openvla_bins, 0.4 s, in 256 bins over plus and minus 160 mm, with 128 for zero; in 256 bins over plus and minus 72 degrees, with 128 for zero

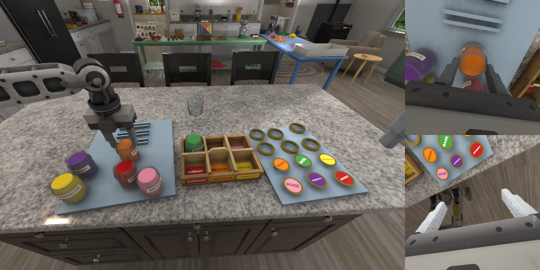R 375 14 252, 0 75 67, 99 10 -12, 110. L -244 23 480, -1 74 67, 99 -6 8, 53. Base. Head 9 42. Camera 427, 0 -75 -67

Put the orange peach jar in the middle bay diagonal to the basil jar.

128 128 128 128 128 128 255 145 112 110 128 128 128 100 128 128 128 128 128
